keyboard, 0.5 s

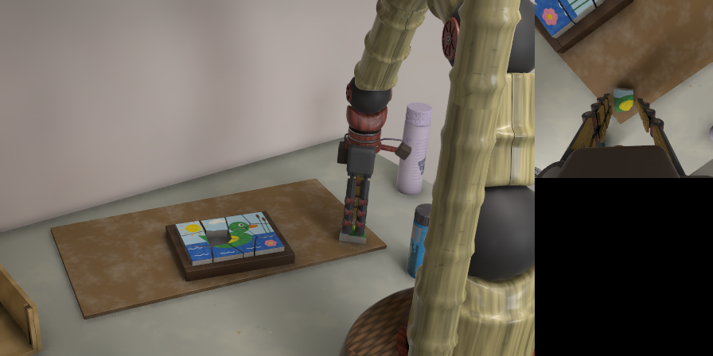R 211 793 1337, 0 100 1, 18 -1 98, 50. Camera 851, 2 47 88, 100 -4 0

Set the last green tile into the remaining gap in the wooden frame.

> f14 w1
